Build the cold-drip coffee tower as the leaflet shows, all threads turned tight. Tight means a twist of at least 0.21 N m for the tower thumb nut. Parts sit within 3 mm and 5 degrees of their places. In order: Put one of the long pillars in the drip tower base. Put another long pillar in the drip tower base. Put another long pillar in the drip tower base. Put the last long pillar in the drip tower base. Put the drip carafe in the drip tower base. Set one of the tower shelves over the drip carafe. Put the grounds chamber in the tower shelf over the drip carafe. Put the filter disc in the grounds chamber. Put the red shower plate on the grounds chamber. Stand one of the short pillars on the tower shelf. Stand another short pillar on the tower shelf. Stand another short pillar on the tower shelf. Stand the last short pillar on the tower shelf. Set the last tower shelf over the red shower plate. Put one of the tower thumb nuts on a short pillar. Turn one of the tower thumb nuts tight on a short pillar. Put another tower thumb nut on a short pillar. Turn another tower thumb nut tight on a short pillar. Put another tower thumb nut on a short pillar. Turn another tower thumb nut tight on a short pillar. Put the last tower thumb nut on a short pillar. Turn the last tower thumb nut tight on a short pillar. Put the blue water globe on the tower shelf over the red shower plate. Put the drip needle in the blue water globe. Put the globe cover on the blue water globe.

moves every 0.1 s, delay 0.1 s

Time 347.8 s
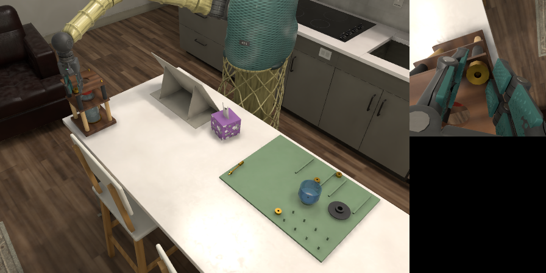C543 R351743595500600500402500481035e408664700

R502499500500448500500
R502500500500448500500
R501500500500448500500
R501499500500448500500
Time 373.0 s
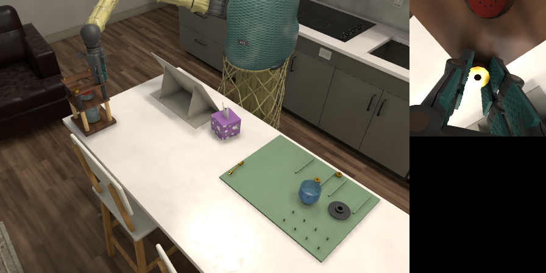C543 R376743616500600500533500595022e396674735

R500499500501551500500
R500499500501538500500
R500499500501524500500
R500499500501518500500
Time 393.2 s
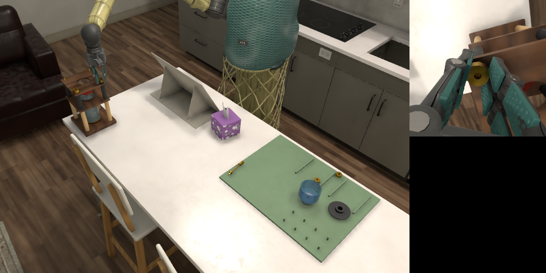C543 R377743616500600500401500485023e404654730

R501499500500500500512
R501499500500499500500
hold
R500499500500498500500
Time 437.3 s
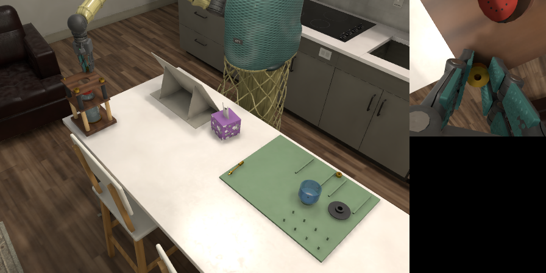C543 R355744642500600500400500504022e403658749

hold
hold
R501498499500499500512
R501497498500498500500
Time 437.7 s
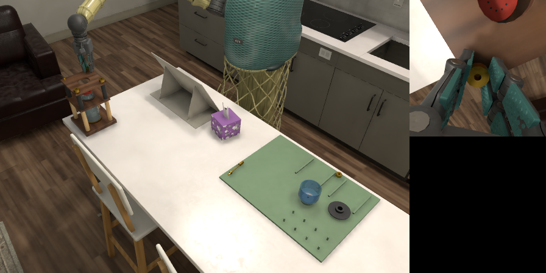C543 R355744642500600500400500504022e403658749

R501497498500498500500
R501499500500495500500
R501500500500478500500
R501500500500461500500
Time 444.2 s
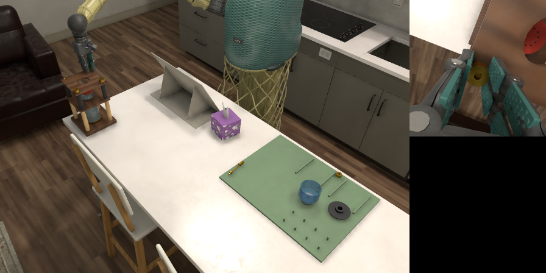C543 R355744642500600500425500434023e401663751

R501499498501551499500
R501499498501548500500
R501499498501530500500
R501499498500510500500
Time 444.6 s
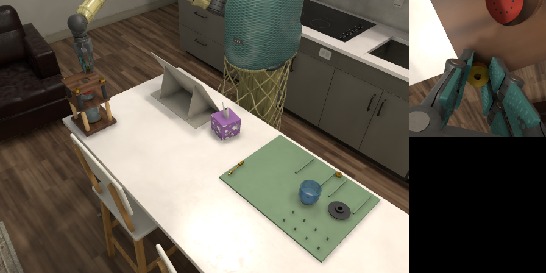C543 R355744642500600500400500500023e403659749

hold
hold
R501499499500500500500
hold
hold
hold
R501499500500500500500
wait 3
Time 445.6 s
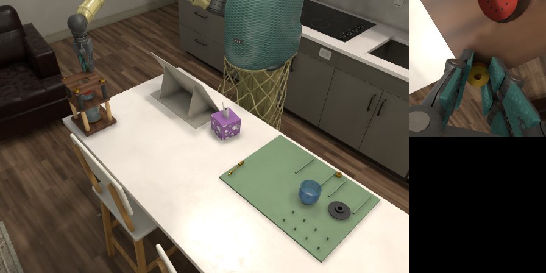C543 R355744642500600500400500504023e403658749

R501499499500499500512
R501499498500498500500
R501499498500497500500
R501499499500494500500
R501499500500479500500
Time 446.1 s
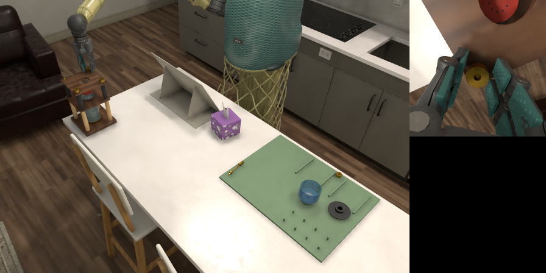C543 R355744641501600500400501502035e403658749

R501500501499461500500
R500500501499452500500
R500500500500449500500
R501500499500448500500
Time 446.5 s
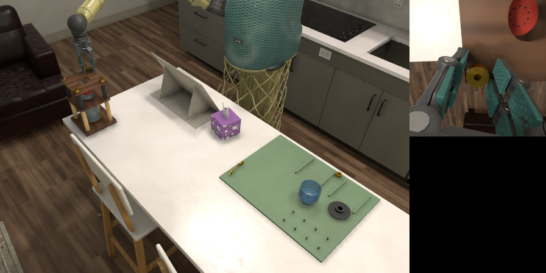C543 R355744642501600500412501453035e402661750

R502500500500448500500
R501498500499449500500
R501499500499449500500
R501500500499449500500
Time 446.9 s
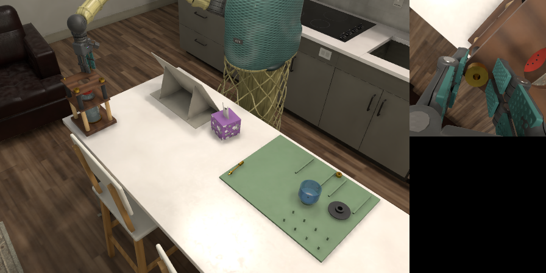C543 R355743642501600500472501404035e400665751

R501500500500449500500
R501500500500448500500
R501499500499448500500
R501499500499449500500
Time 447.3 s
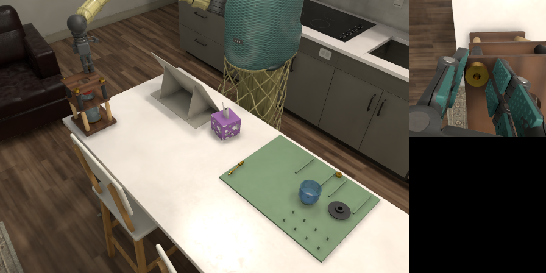C543 R355744642501600501548500413035e399669752

R501499500499449500500
R501500500500449500500
R501500500500449500500
R501499499499448500500
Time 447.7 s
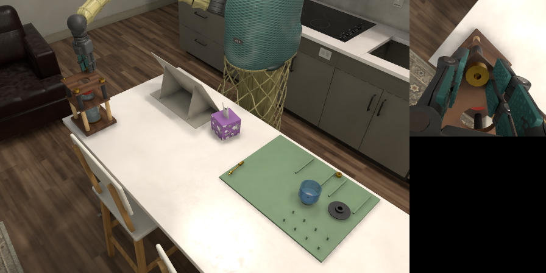C543 R355744642501600501596499472035e398672753

R501499500499448500500
R501500500500449500500
R501500500500449500500
R501500499499449500500
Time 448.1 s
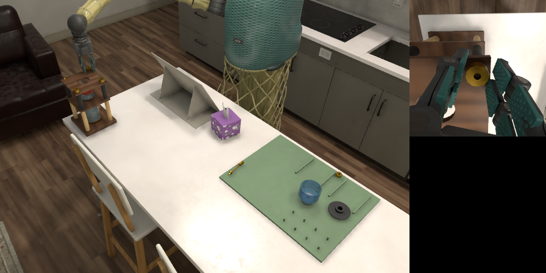C543 R355744642501600501587499549035e398674754

R501499500499449500500
R501499501500448500500
R501500500500448500500
R501500499499449500500e498508502
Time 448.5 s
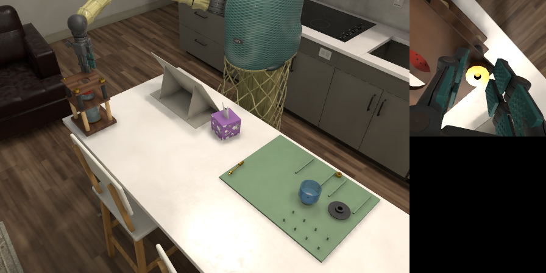C543 R355744642500600501527499596035e397676754

R501499500499452500500
R500499500500470500500
hold
R502499499500499500500
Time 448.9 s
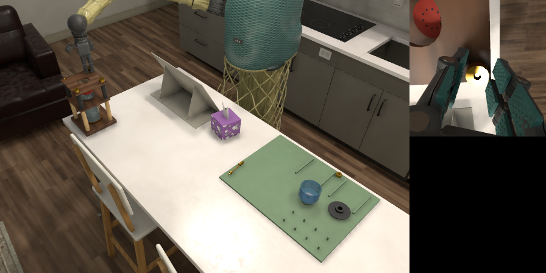C543 R355744642500600500463500593035e396679755

R502499500500500500465
hold
hold
hold
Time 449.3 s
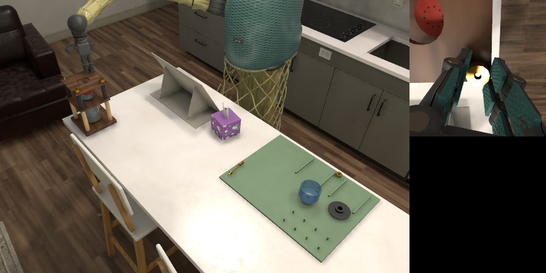C543 R355744642501600500462500592025e396679755

hold
hold
R500499499500521500500
R500499499500542500500
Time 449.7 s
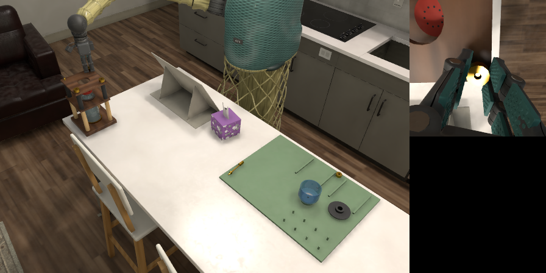C543 R355744642501600500466500594025e396679755

R500499499501549500500
R500499500501550500500
R500499500501550500500
R500499500501550500500e501496498
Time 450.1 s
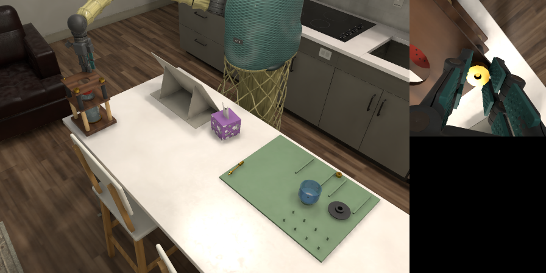C543 R355744642501600500538500592025e397677755

R500499500502551500500
R500499500502552500500
R500499500501552500500
R500499500501552500500
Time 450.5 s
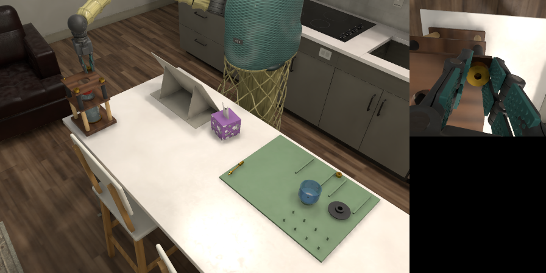C543 R355744642500600500592500539025e397675754

R501499500501552499500e501496498
R501499500501552499500
R501499500501552499500
R501498501501552499500
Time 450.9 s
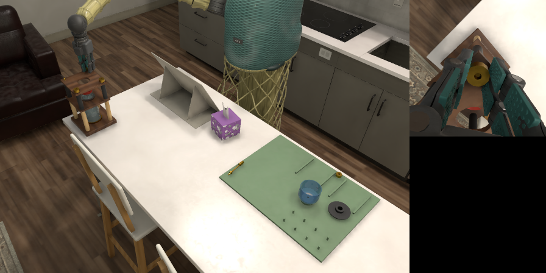C543 R355744642500600500592500461025e398672754

R501498500501552500500
R501498500501552500500
R501498500501552500500
R501498500501551500500
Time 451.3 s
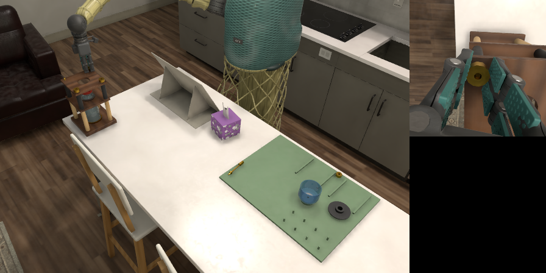C543 R355744642501600500537500407025e399669753

R501498500501551500500e502495498
R501498500501552500500
R501498500501552500500
R501498500501552500500
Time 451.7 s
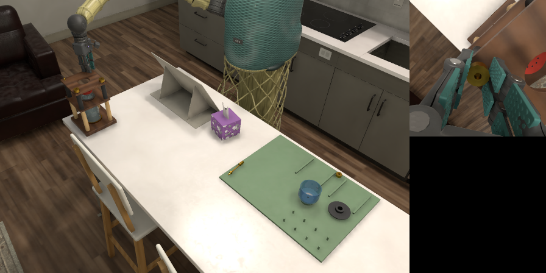C543 R355744642501600500460500409025e400666752

R501498499501552499500
R501497499501552499500
R501497499501552499500
R501497499501551499500
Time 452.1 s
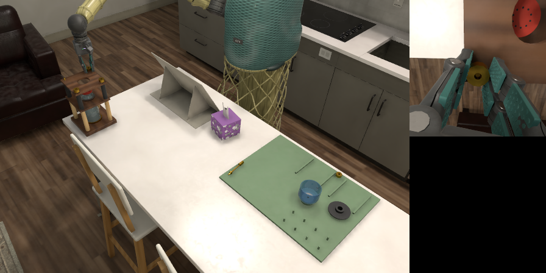C543 R355744642500600499406500465025e402661751

R501497499501536499500
R501497499501515499500
hold
hold
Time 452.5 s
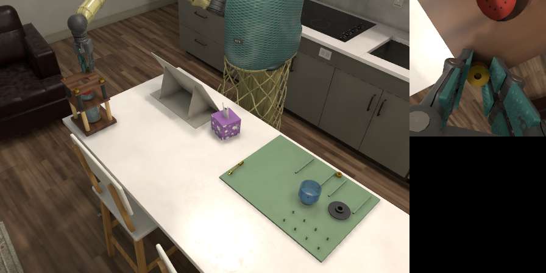C543 R355744642500600500400500507025e403658749

R501498500500499500510
hold
R501497499500498500500
R501499499500495500500
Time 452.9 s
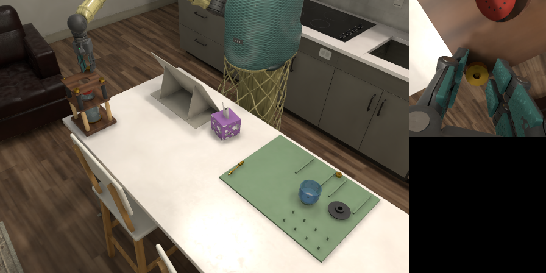C543 R355744642500600500400500506035e403658749

R501500500500478500500
R501500500500460500500
R501500500500451500500
R501500501500448499500
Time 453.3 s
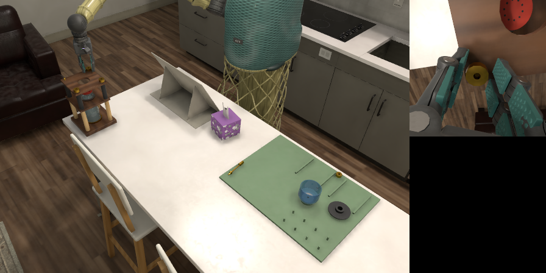C543 R355744642500600500407500464035e403659750

R501500500499448500500
R501500500499448500500
R501499500500448500500
R501499500500448500500
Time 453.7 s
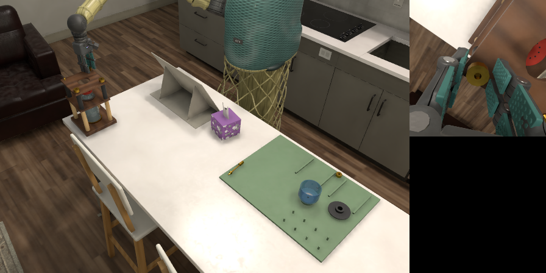C543 R355744642501600500461501408035e401664751

R501500499499448500500
R501500500499448500500
R501499500499448500500
R501499500500448500500
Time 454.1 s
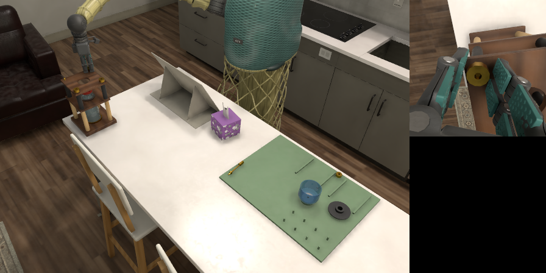C543 R355744642501600500538500408035e399668752

R501500500500448500500
R501500499499449500500e497510503
R501500500499449500500
R501500500500450500500
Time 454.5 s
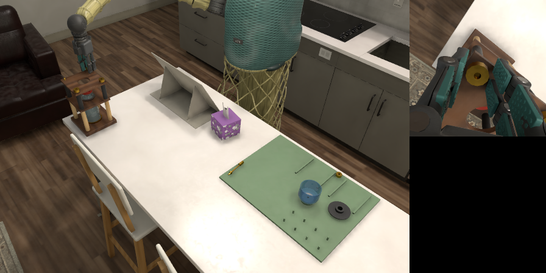C543 R355744642501600501593500462035e398671753

R501499499500451500500
R501499499499451500500
R501499500499450500500
R501499501500450500500
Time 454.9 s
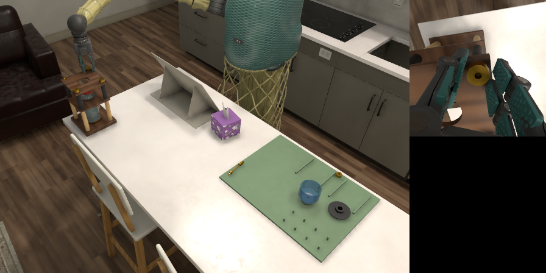C543 R355744642501600500593499537035e398674754

R501499500500451500500
R501500499499451500500
R501500500500464500500
R501499500500484500500
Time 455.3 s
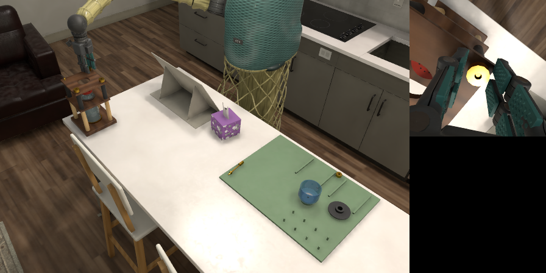C543 R355744642500600500545499589035e397676755

hold
R501500500500500500465
hold
hold
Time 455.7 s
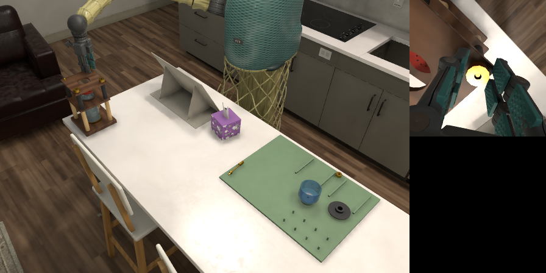C543 R355744642500600501538499593025e397677755

R501499500
hold
hold
R501499500500521500500
R501499500500542500500
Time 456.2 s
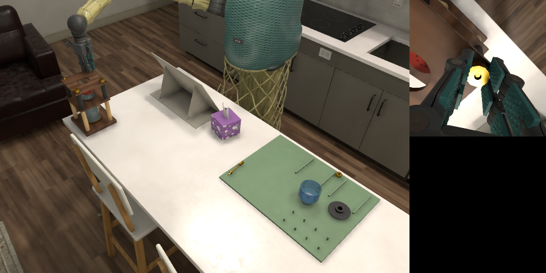C543 R355744642501600501542499591023e397677755

R501499500501549500500e501497499
R501499500501551500500
R501499500501552500500
R501499500501552500500
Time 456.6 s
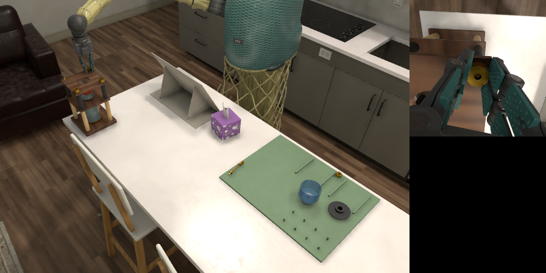C543 R355744642500600500593500537023e397675754

R501499500501552500500
R501499500501552500500
R501499500501551499500
R501499500501551499500e501496497
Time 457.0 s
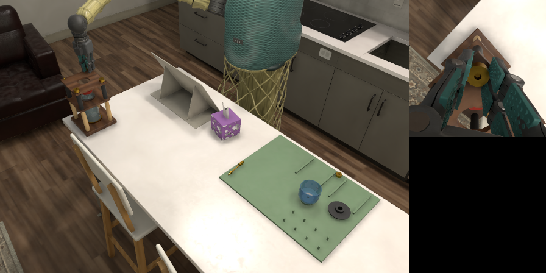C543 R355744642500600500591500459023e398672754

R501499500501552500500
R501499500501552500500
R501499500501552500500
R501499500501552500500
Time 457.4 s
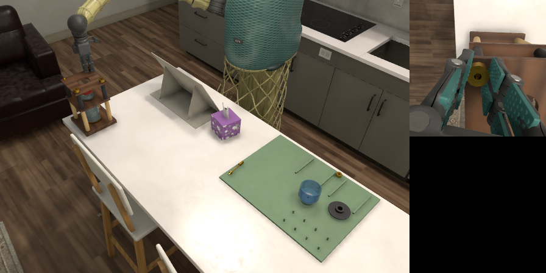C543 R355744642501600500535500406023e399669753

R501499500501552500500
R501499500501550500500
R501499500501538499500
R501499500501525500500
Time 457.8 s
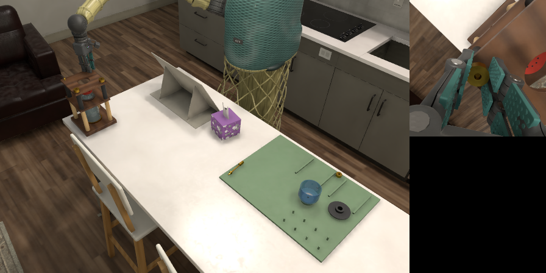C543 R355744642501600500462500408023e400665752

R501499500500489501500
hold
hold
hold
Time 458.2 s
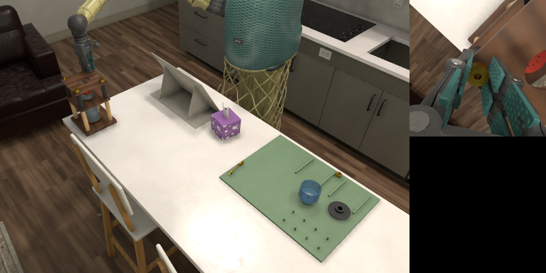C543 R355744642500600500466500406023e400665752

hold
R501499500499511500500
R501499500500520500500
R501499500500515500500
R501499500500506500500
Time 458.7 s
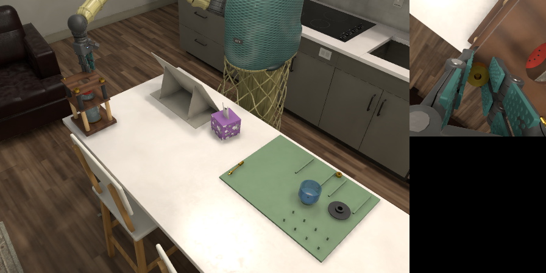C543 R355744642500600500453500412023e401664752

hold
hold
R501499500500501500521
hold
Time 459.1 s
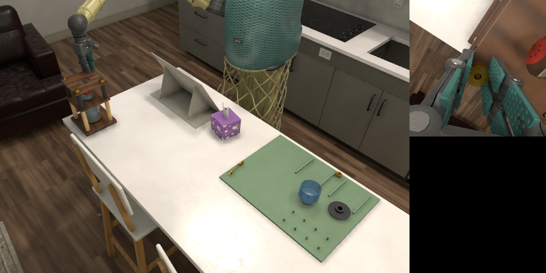C543 R355744642500600500449500414023e401664752

hold
hold
R501494499
R503484498500499500500
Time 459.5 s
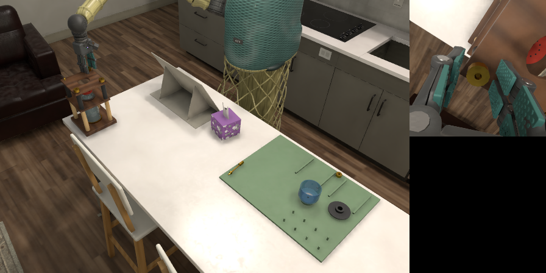C543 R355744642500600500448500414044e401664752

R511479489500490500500
R524481476500477500500
R531489468500472501500
R530497468500474501500
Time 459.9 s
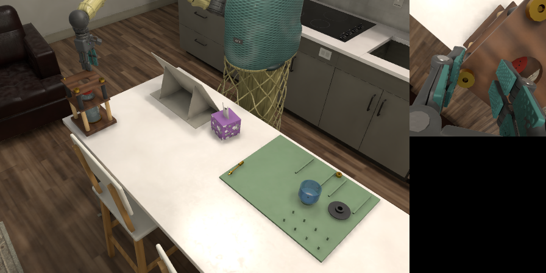C543 R362736635500600500469500405044e402661749

R524501475500479500500
R516503484500486499500
R509503491499492500500
R504501496499497500500
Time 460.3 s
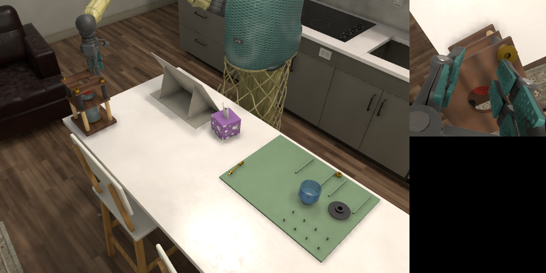C543 R371737625500600500496500400044e403661741

hold
hold
hold
B500500502
B500500509
